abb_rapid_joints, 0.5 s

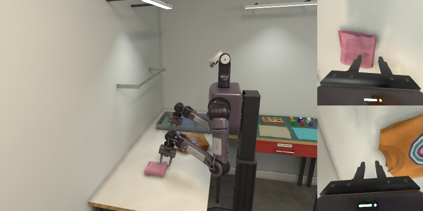R joints -7 -6 9 126 -9 -104 -92, 431 -254 942, 26 0 -97, -97 0 -26, 30. L joints -6 14 -30 118 22 -95 -80, 407 119 869, 22 0 -98, -98 0 -22, 50. Torso joints 786. Base. Camera 69 1428 1713, 26 -92 -31, -97 -26 -4
T_ROB_R: MoveAbsJ [-6.5,-5.9,9.1,126.4,-9.0,-104.3,-92.1], vmax, fine, tool0;
T_ROB_R: g_MoveTo 29.9;
T_ROB_L: MoveAbsJ [-6.3,13.8,-29.9,118.3,22.2,-95.3,-79.5], vmax, fine, tool0;
T_ROB_L: g_MoveTo 50.3;
Set_torso [786.0];
Set_base [0.0,0.0,0.0];

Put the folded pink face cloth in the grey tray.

T_ROB_L: MoveAbsJ [-6.5,12.5,-29.1,115.6,21.8,-92.6,-80.3], vmax, fine, tool0;
T_ROB_L: g_MoveTo 47.3;
Set_base [0.0,-0.2,0.0];
